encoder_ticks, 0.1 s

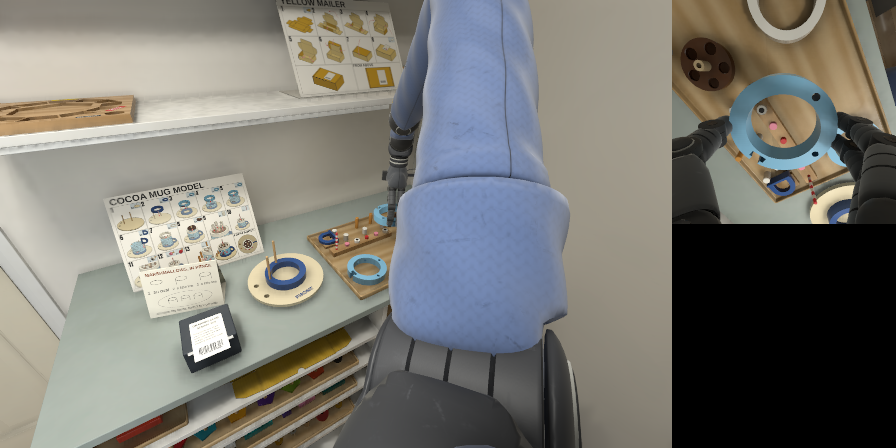R joints -18 135 -56 92 -8 40 -8, 385 -978 146, 1 1 -100, -45 90 0, 123, tips 0 -75 177, 15 71 178, -15 71 178. Torso joints 726. Base. Head -60 32. Camera 99 -87 663, 43 -73 -53, -86 -51 0
1847,3588,1411,3100,1952,2506,1954,123,0,-75,177,15,71,178,-15,71,178,726,0,0,2048,1370,2408

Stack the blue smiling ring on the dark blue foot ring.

1872,3607,1478,3163,1870,2469,2130,108,0,-42,178,15,45,179,-15,45,179,726,0,0,2048,1370,2408
